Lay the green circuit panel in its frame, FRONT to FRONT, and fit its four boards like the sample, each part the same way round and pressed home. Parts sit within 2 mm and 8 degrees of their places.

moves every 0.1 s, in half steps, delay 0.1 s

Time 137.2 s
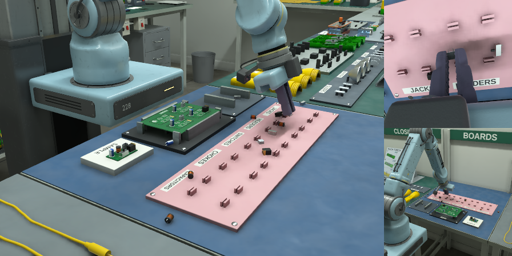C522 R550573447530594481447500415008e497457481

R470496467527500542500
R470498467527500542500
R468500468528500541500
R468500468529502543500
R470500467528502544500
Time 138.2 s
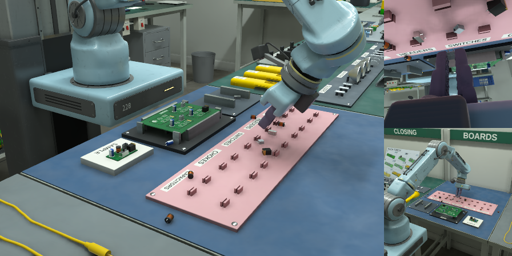C522 R534572429454584529446500416008e506481460

R473504472525500539500
R474506474525500536500
R480512480520502528500
R487520487512502519500
R492518495506500510500
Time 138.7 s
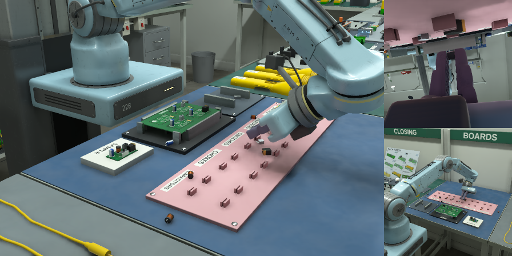C522 R528573422432559543446500416008e512504453

hold
hold
R500500500
hold
R499502498
R499506498497500499500
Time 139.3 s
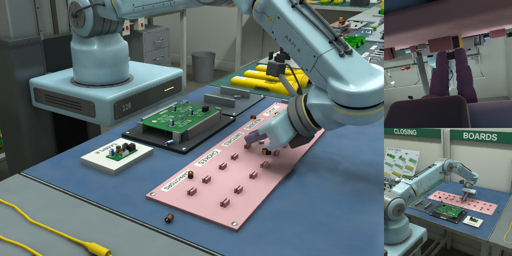C522 R527575422430556544446500416008e513509452

R499506498
R500502500
R500504500
R500506500
hold
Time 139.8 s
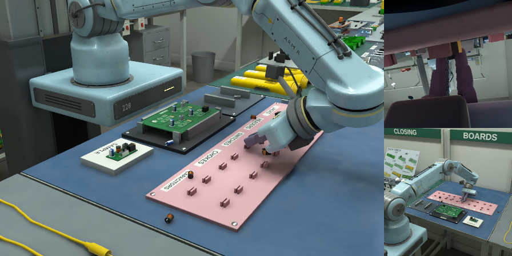C522 R527577421431557544446499416008e513509451

hold
R501500502500500500510
R502500503500500500507
hold
hold
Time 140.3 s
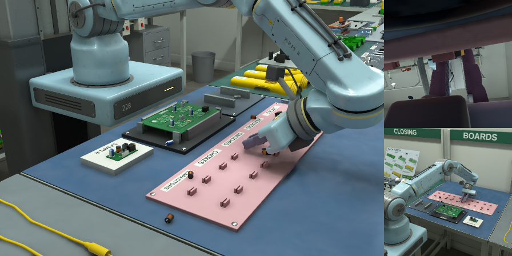C522 R527577422431557544446499416016e513510452

hold
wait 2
R500498500495500492500
R500496500488500481500
R498496501483500473500
R500498500478500469500
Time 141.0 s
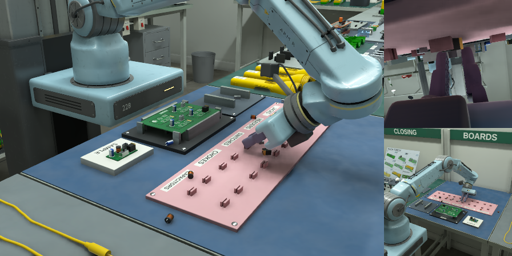C522 R527577422436565540446499416016e512504452

R501498502476500466500
R501500502475500461500
R500500500474500459500
R500498500472500459500
R502500499472498459500
